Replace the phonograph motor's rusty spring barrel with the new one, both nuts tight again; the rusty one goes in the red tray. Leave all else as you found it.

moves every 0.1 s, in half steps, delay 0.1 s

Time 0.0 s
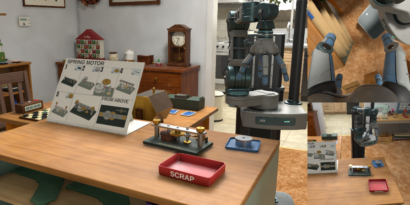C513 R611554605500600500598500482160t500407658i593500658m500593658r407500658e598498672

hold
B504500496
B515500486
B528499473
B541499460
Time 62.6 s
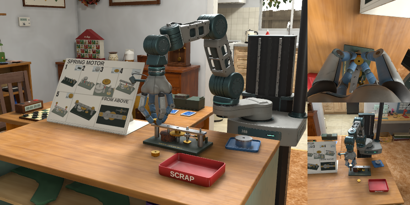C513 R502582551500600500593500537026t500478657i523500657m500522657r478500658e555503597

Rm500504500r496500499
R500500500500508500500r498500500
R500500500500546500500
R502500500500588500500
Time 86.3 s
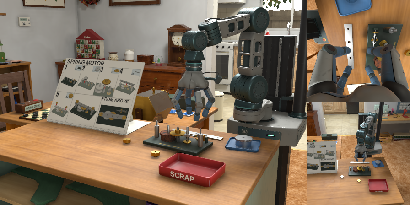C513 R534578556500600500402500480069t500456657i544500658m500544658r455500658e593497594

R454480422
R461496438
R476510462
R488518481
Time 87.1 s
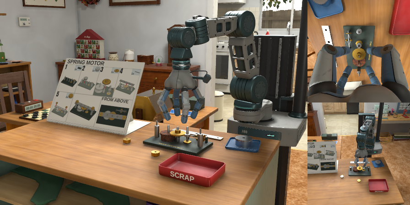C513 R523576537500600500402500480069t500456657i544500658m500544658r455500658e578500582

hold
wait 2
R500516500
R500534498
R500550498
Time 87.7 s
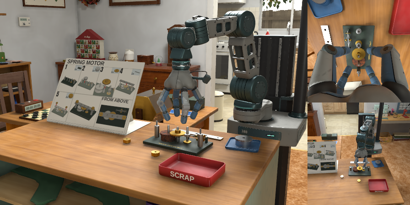C513 R522577537500600500402500480069t500456657i544500658m500544658r455500658e578500582

R500556500
R500550502
R500538502t500505500i495500500m500494500r506500500
R500522500
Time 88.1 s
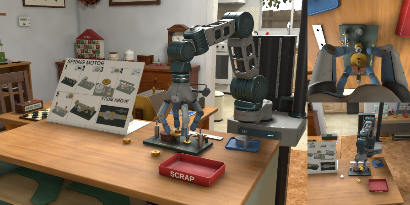C513 R522588537500600500402500480069t500456657i544500658m500544658r455500658e576501580

R500512500t500505500i495500500m500494500r506500500
Rt500505500i495500500m500500499r501500500
Rt500505500i495500500m500500499
Rt500504500i495500500
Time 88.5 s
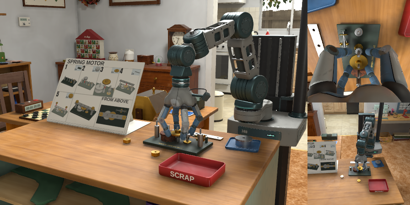C513 R522590537500600500402500480060t500462657i538500658m500541658r459500658e576501580

Rt500504500i495500500
Rt500504500i495500500m500500501
Rt500504500i495500500m500501500
Rt500504500i495500500
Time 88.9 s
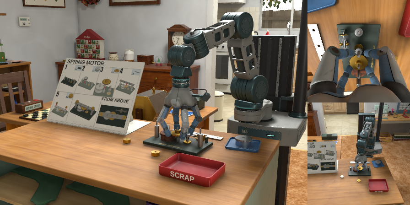C513 R522591537500600500402500480055t500468657i532500658m500542657r459500658e576501580

Rt500504500i495500500
Rt500504500i495500500
Rt500502500i499500500
Rt500503499i493500497m500493499r509500498
Rt500508496i486500493m500485496r516500495
Rt500511495i481500491m500480494r522500493
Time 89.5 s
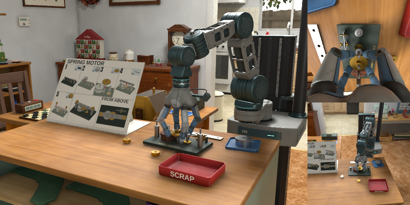C513 R523591537500600500402500480051t500472658i528500658m500542657r459500658e576501580

Rr521500493
hold
R500492500r520500494
R500474500
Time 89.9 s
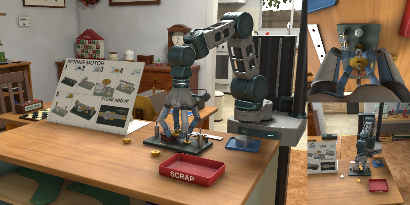C513 R523591537500600500402500480048t500474657i526500657m500540657r460500657e576502580

R500458500
R500450500
R500448500
R502450498
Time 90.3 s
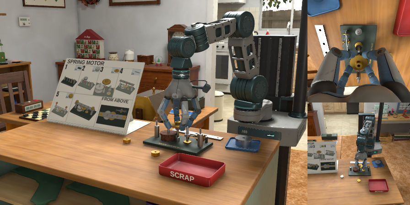C513 R522582537500600500402500480048t500474657i526500657m500540657r460500657e577501581

R517456489
R541466474
R565478457
R586488446
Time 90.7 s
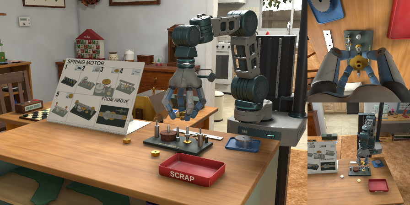C513 R528574534500600500402500480048t500474657i526500657m500540657r460500657e581500582

R596500440
R598512438
R594528439
R591544443
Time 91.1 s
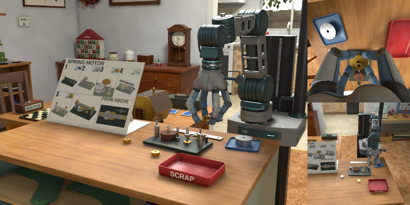C513 R548575521500600500402500480048t500474657i526500657m500540657r460500657e590499579

R577560450
R557574464
R536576477
R519566490
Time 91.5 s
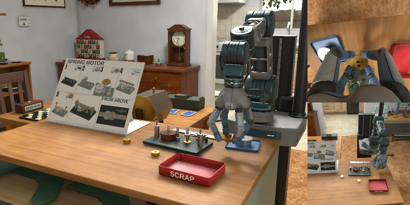C513 R563588512500600500402500480048t500474657i526500657m500540657r460500657e596500572

R507548495
R500532500
R500518502t500505498i491500496m500491497r510500497
R500506500500500500500t500499500i501500500m500499500r501500500
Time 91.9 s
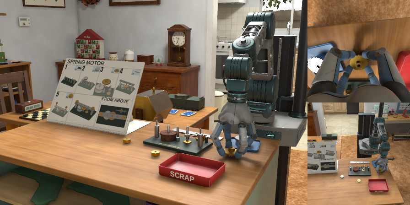C513 R564598511500600500402500480048t500474657i527500657m500540657r460500657e595502568

R500500500t500498500i502500500m500502500r498500500
Rt500496500i504500500m500504500r496500500
Rt500485500i515500500m500511500r490500500
Rt500482500i518500500m500514500r487500500
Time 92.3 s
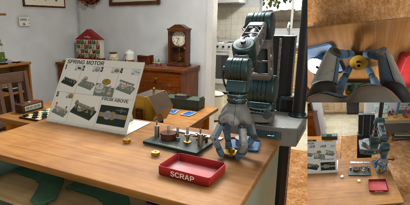C513 R564598511500600500402500480055t500470657i530500657m500544657r457500658e595502568

Rt500487500i514500500m500507500r493500500
Rm500499500r501500500
Rm500493500r506500500
hold
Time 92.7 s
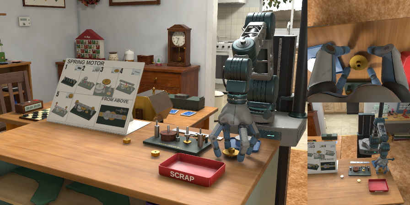C513 R564598511500600500402500480078t500454657i546500657m500551657r449500658e595502568

Rt500500501
hold
hold
R500482500
R498464502t500501500i499500500r501500500
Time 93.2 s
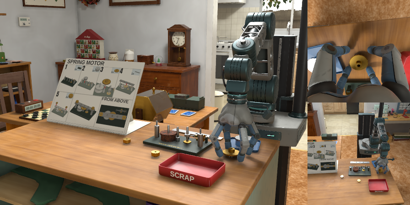C513 R564598511500600500402500480074t500454658i546500657m500547657r453500658e595502568

R490442506m500498500r502500500
R478432514
R457430527i499500500m500499500
R437436541
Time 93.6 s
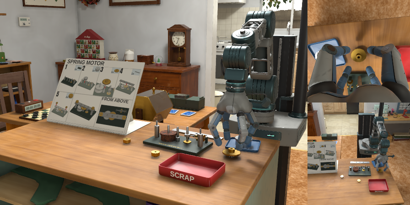C513 R562588512500600500402500480072t500455658i546500657m500545657r455500658e596500572

R423448550
R416460553
R414470554
R413476556
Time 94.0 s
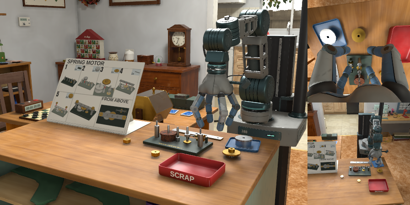C513 R547576522500600500402500480071t500455658i545500657m500545657r455500658e590499578

R413482556
R413488556
R414492554
R419498551
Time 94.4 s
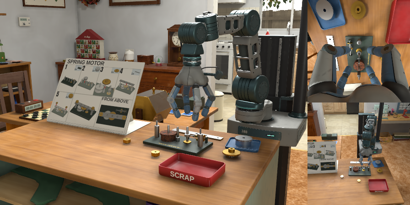C513 R529572533500600500402500480071t500455658i545500657m500545657r455500658e582500582

R433506544
R447512533
R469516520
R488520508
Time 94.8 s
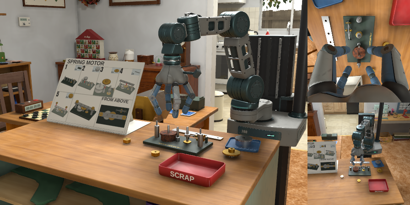C513 R514573543500600500402500480071t500455658i545500657m500545657r455500658e573501584

R498514502
R500506500
R500502500
hold
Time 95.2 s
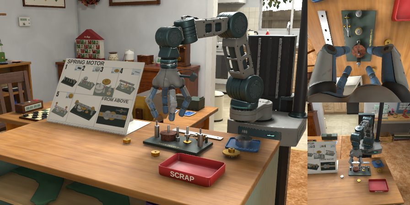C513 R513576544500600500402500480071t500455658i545500657m500545657r455500658e572501584

hold
R500500500
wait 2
R500520500
R500544502
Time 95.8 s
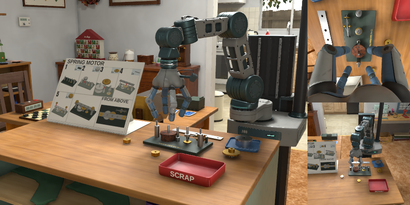C513 R512576544500600500402500480071t500455658i545500657m500545657r455500658e572501584

R500562500
R500568500
R500562500
R500548502t500506500i495500500m500495500r505500500
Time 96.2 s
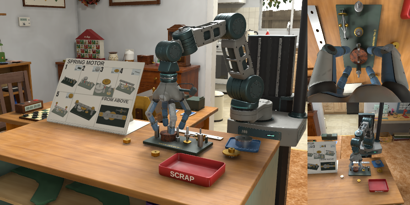C513 R513589544500600500402500480071t500455658i545500657m500545657r455500658e570502582

R500528502
R500512500t500506500i495500500r505500500
Rt500506500i495500500m500496500r505500500
Rt500506500i495500500m500496500r505500500
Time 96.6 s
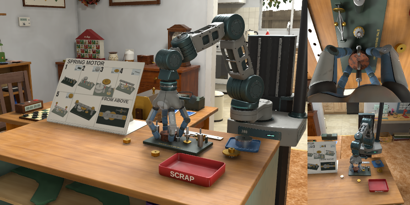C513 R512594544500600500402500480060t500461658i540500657m500541657r460500658e568503581

Rt500506500i495500500m500496500r505500500
Rt500501500i495500500m500496500r505500500
Ri495500500m500496500r505500500
Rt500506498i494500498m500495499r506500498
Rt500514494i483500493m500484494r517500493
Rt500521491i473500487m500474488r528500487
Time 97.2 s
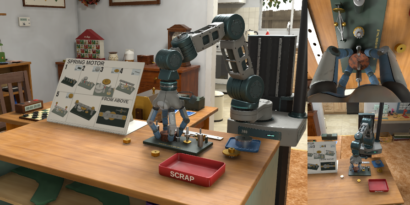C513 R512594544500600500402500480052t500466658i535500658m500536657r465500658e568503581

Rt500521491i470500486m500471487r530500486
R500488500
R500472500
R500456500
